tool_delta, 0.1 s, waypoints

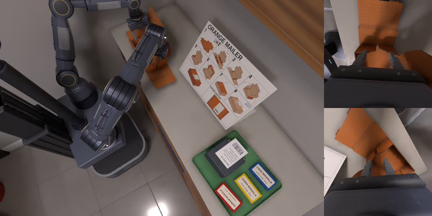R -78 762 625, -8 97 24, -97 -13 22, 34. L -172 793 824, 2 100 1, 90 -2 44, 66. Base. Camera 865, -6 91 40, 100 6 0

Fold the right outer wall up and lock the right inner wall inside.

R514484498502502516490 L501498516504501500501 B500500500
